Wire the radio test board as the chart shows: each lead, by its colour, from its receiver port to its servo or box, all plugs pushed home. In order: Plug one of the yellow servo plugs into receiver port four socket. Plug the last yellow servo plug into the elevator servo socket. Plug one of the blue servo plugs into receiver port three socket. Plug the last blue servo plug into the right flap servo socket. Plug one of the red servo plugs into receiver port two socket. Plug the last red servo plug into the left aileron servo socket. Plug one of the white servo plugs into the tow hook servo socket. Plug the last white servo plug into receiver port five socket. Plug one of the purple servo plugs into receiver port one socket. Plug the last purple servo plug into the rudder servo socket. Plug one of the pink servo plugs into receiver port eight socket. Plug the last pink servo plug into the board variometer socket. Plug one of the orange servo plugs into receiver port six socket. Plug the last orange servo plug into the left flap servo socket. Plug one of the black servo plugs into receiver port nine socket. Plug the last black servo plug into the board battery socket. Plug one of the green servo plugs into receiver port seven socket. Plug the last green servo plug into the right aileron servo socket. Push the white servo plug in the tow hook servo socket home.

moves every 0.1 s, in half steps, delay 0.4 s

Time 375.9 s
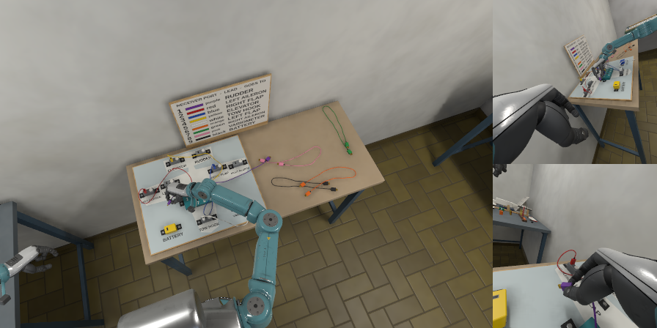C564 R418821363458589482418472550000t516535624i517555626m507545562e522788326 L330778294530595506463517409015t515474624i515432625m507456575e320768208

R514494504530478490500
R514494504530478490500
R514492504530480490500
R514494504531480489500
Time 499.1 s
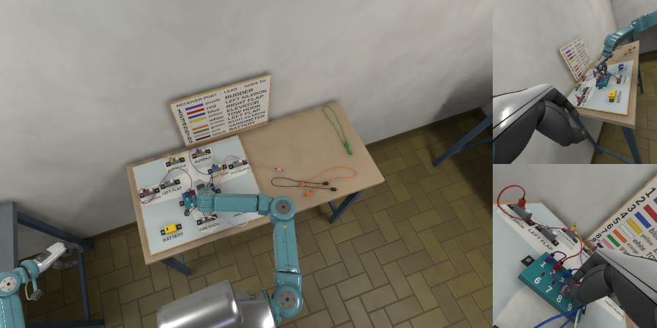C564 R451822368499600501467499595000t516537624i516553625m506543572e533776336 L352778297530595507466517408015t515474625i515433625m506457574e345765210

hold
hold
R503502499i500499500 L517484518491498488500
R503498499t500497500i500502500 L537474539485498474500
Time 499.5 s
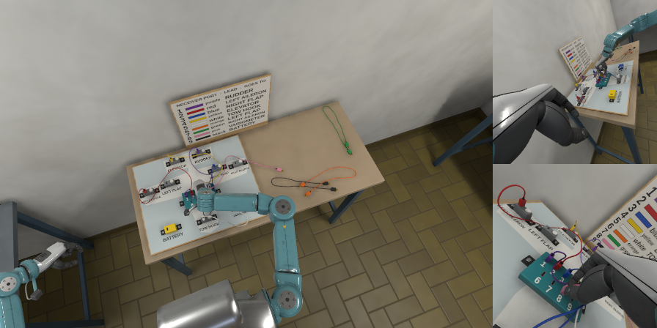C564 R452822368499600500467500595000t516537624i516554626m506543573e533775336 L352778297530595507466517408015t515474625i515433625m506457574e345765210

R503496499t499492500i499508500m500500501 L556492558483498471500
R503490499t500489500i499512499 L563518565483498471500
R500480500t500491500i499512499m500500501 L566534567483498471500
R500468500m500500501 L567540570485496472500
R504448500i500503500 L568544568487496475500e505502557
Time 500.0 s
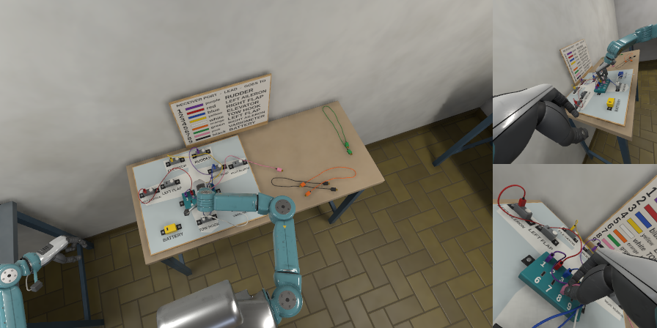C564 R452821368500600500467500595000t515535624i516556626m506543573e533775336 L359775304543590499469514406015t515474625i515433625m506457574e344762218

R514430500500498500500 L567546566489498476500e508504559
R537422497501490503500 L567546566489498476500
R559420497500484507500 L566548567489496479500
R579432495498478511500 L569546567488496481500e516540564
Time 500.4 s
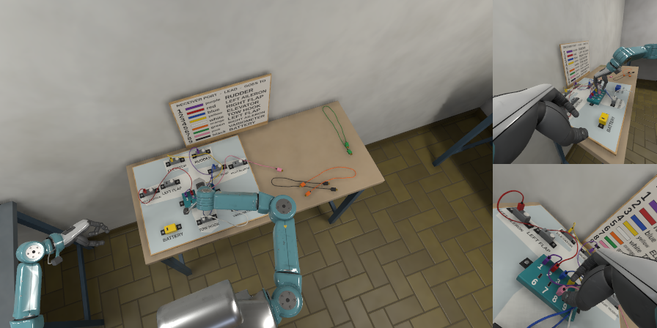C564 R452814368500600500467500595014t515526624i515568625m506543574e534771336 L375783318561579489473508404015t515474625i515432625m506457574e345762231

R590446495497474512500 L569544567490498482500e522554570
R598458495497472512500 L568544568492498483500e528554572
R603466494497472512500 L564538564493498484500e533550565
R606474493498472511500 L541522537495498490500e522532540
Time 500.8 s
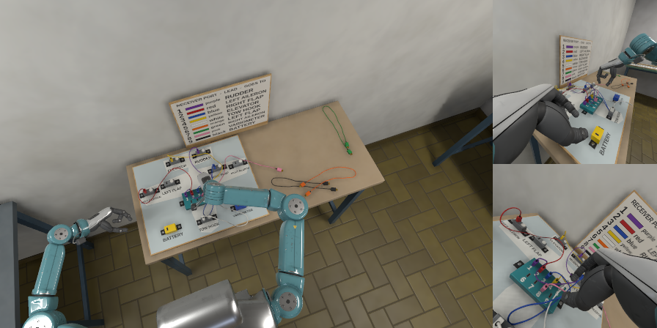C564 R464798367495600500457498590014t515526624i516567625m506543574e548766334 L390792332573567484476503403015t515474625i515432625m506457574e349767245

R606478493498472511500 L513508513
R604480492497472512500
R605482495497474512500
R606484496498474511500 L500500500
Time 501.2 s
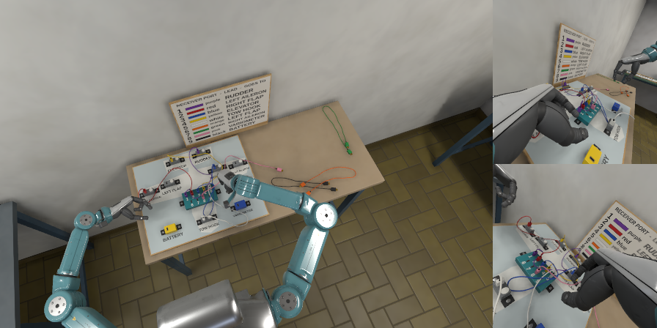C564 R485790366486599497440494580014t515526624i516567625m506543574e572768325 L403800344580557480476500403015t515474625i515432625m506457574e355777258

R606484493499474509500
R606480493499476509500
R605478495497478508500
R602474495497480508500
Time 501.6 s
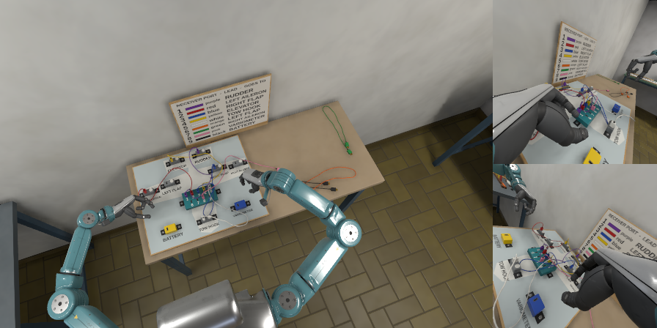C564 R508786363478597492426489566014t515526624i516567625m506543574e589770311 L403800344580557481477500403015t515474625i515432625m506457574e355777259

R593472494499484506500
R557480495500490504500
R520492498
hold
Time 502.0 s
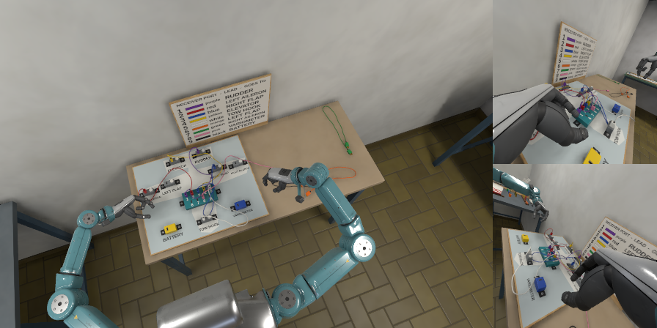C564 R530781362473596488417484554014t515526624i516567625m506543574e596770301 L403800344580557481477500403015t515474625i515432625m506457574e355777258

hold
hold
hold
B500498500
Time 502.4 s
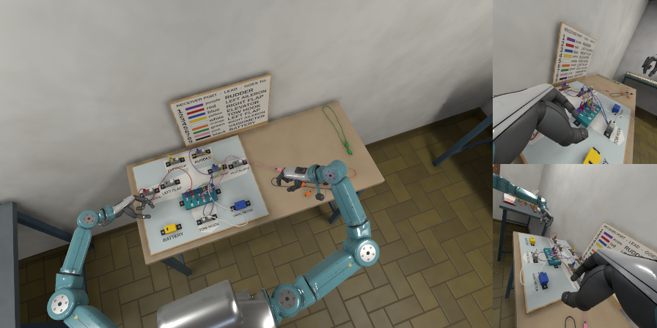C564 R537778361472595486415482550014t515526624i516567625m506543574e597770300 L403800344580557481477500403015t515474625i515432625m506457574e355777258

B501493500
B502485500
B503477500
B505470500
B506464500
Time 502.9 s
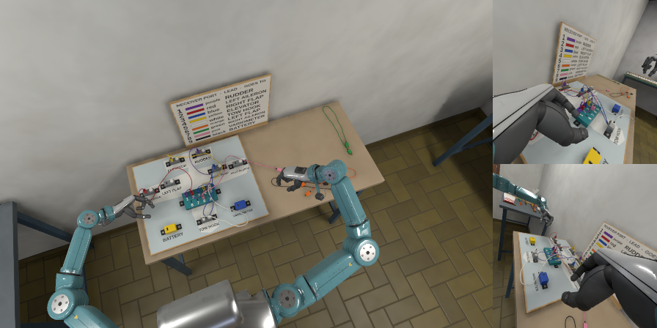C564 R538778361472595486415482550014t515526624i516567625m506543574e598770300 L404800344580557481477500403015t515474625i515432625m506457574e356777259

B506457500
B507451500
B508446500
R502502501 B508442500
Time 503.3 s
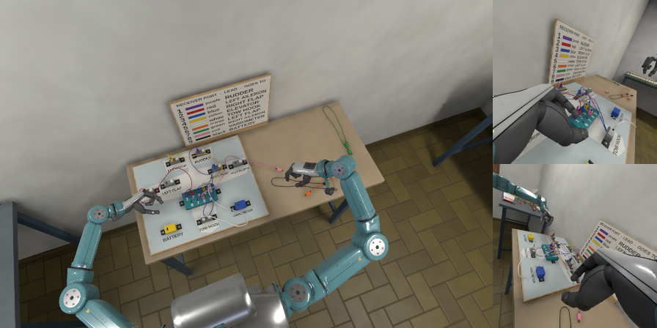C564 R550778367472595486415482550014t515526624i516567625m506543574e610770306 L415800351580557481477500403015t515474625i515432625m506457574e367777265

B509438501
B509435501
B509433500
B510432500
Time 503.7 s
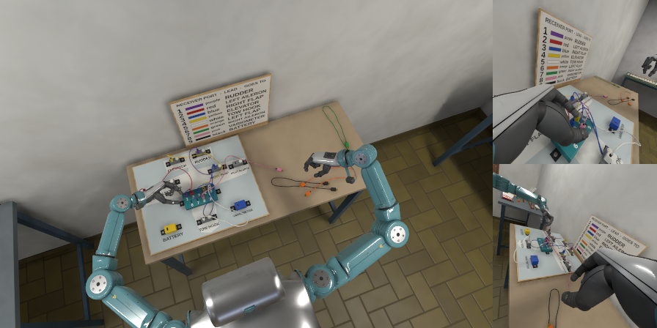C564 R571778379472595486415482550014t515526624i516567625m506543574e631770317 L437800362580557481477500403015t515474625i515432625m506457574e388777276

B510431500
B510431500
B510433500
B509435500
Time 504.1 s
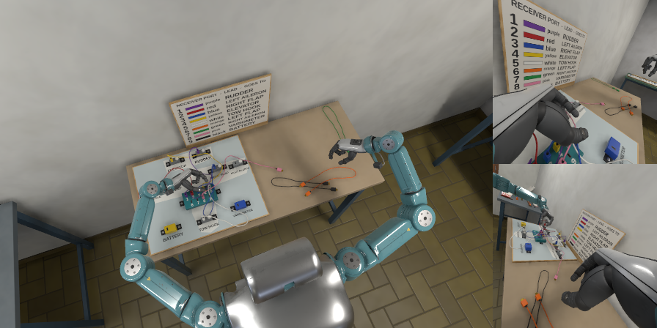C564 R597778393472595486415482550014t515526624i516567625m506543574e657770332 L463800376580557481477500403015t515474625i515432625m506457574e415777290

B509438500
B508442500
B508446500
B507451500
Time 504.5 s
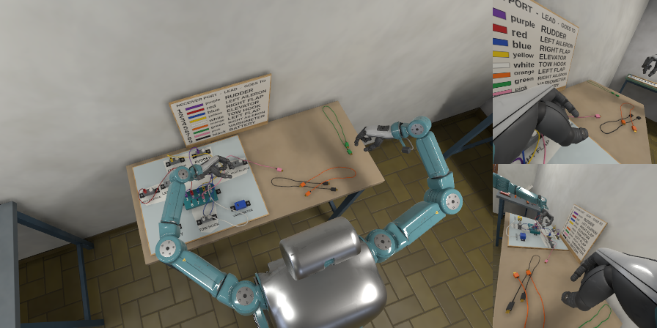C564 R621778405472595486415482550014t515526624i516567625m506543574e678770343 L487800388580557481477500403015t515474625i515432625m506457574e435777301

B506457500
B505463500
B505469501
B504477501
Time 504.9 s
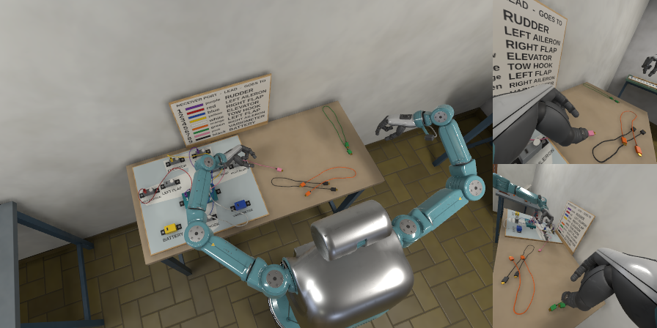C564 R646778419472595486415482550014t515526624i516567625m506543574e706770357 L512800402580557481477500403015t515474625i515432625m506457574e464777316

B502485500
B501492499
hold
hold
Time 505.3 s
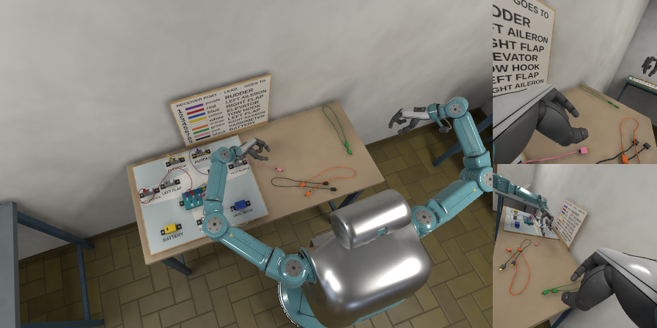C564 R659778426472595486415482550014t515526624i516567625m506543574e719770364 L525800408580557481477500403015t515474625i515432625m506457574e476777322

hold
hold
hold
hold
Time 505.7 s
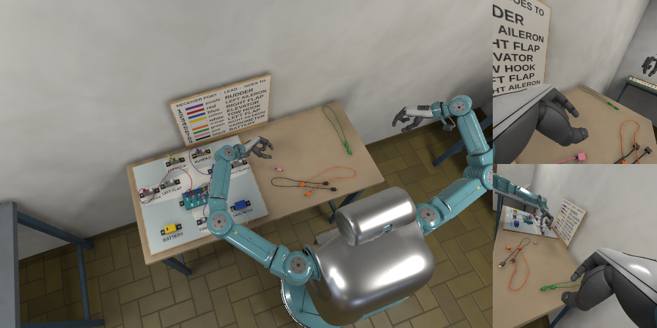C564 R661778426472595486415482550014t515526624i516567625m506543574e720770365 L526800409580557481477500403015t515474625i515432625m506457574e478777324

hold
L501544503500504500500
L501590503500510500500
L502608504500514500500
L502600504500514500500
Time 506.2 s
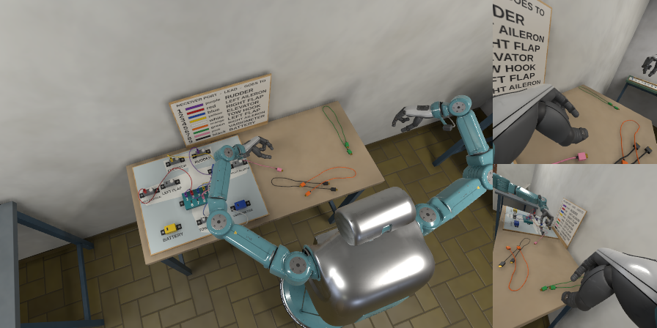C564 R661778426472595486415482550014t515526624i516567625m506543574e720770365 L526800409580557481477500403015t515474625i515432625m506457574e478777324

L503586502500510500500
L502568501502508501500
L500540500
hold
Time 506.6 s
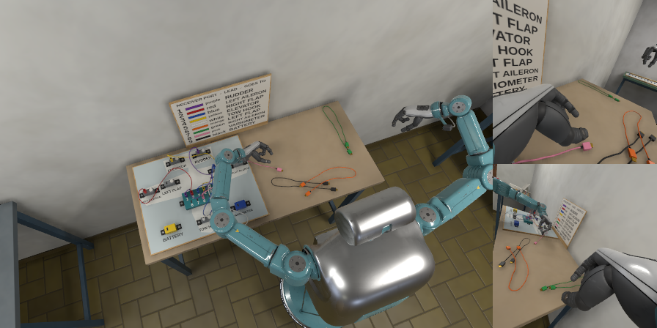C564 R660778426472595486415482550014t515526624i516567625m506543574e720770365 L527817410578557475470500405015t515474625i515432625m506457574e483788329

hold
hold
hold
L518504494
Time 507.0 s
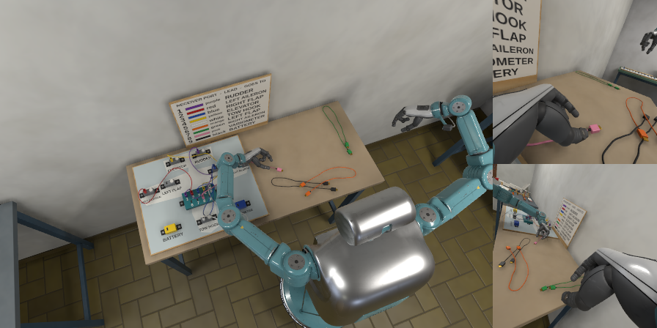C564 R661778426472595486415482550014t515526624i516567625m506543574e720770365 L527829410577557472465500406015t515474625i515432625m506457574e487792331

L536508487
L540514485498498499500
L535518486
L525520490
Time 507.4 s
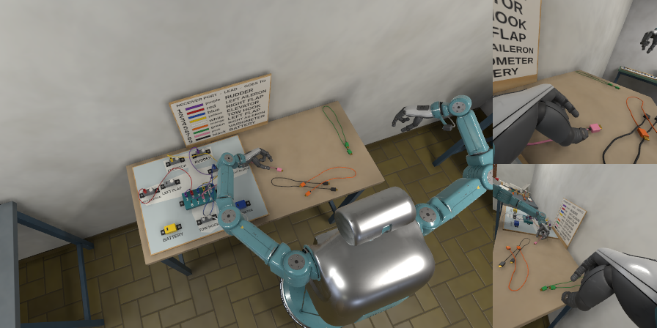C564 R661778426472595486415482550014t515526624i516567625m506543574e720770365 L528830409577558472465500406015t515474625i515432625m506457574e486793331

L516522493
L509522496
L506518499
hold
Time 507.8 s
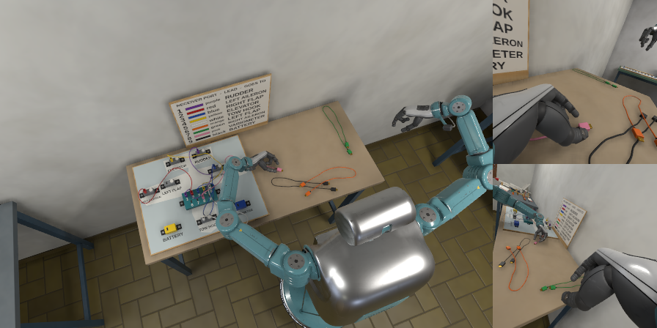C564 R661778426472595486415482550014t515526624i516567625m506543574e720770365 L535833406577557472466500406015t515474625i515432625m506457574e485795328

L501508498
Li499499501
hold
Lt497500500
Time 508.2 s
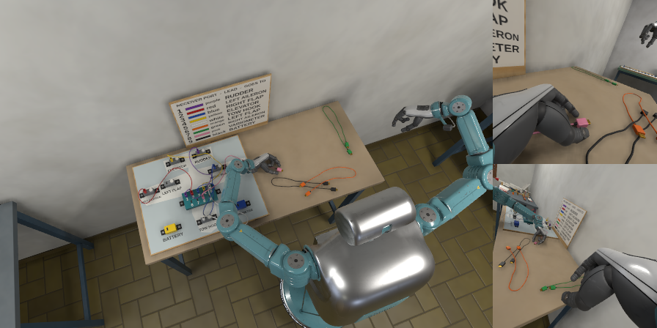C564 R661778426472595486415482550014t515526624i516567625m506543574e720770365 L537836406577557472466500406015t517474625i516433625m506457574e485797327

Lt497500499
Lt498496499i499502500
Lt499494500i500505500
Lt499496500
Lt499496500i500506500
Lt499496500i500507500
Li500508499
Lt499496500i500509499
